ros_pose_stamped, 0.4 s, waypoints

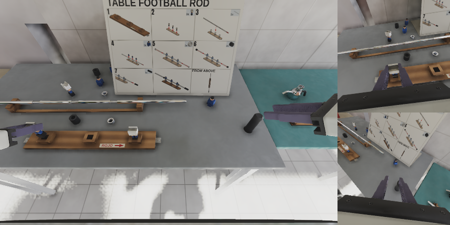R 433 -332 986, 58 41 -70, 57 -82 0, 38. L 433 494 898, 71 -1 -70, -1 -100 1, 31. Base. Head 0 52. Camera 145 0 1352, 62 0 -79, 0 -100 0
right_pose: {position: {x: 0.4333, y: -0.3322, z: 0.9864}, orientation: {x: -0.880, y: -0.278, z: -0.367, w: 0.114}}
right_gripper: {position: 0.0382}
left_pose: {position: {x: 0.4330, y: 0.4942, z: 0.8983}, orientation: {x: 0.923, y: -0.002, z: 0.385, w: 0.005}}
left_gripper: {position: 0.0313}
base: {forward: 0.0000, left: 0.0000, turn_left: 0.000}
head: {pan: 0.000, tilt: 0.907}

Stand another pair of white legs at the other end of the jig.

right_pose: {position: {x: 0.4337, y: -0.3317, z: 0.9861}, orientation: {x: -0.880, y: -0.282, z: -0.366, w: 0.114}}
left_pose: {position: {x: 0.4330, y: 0.4942, z: 0.8953}, orientation: {x: 0.923, y: -0.003, z: 0.385, w: 0.005}}
left_gripper: {position: 0.0000}
base: {forward: -0.0006, left: 0.0000, turn_left: 0.000}
head: {pan: -0.002, tilt: 0.906}
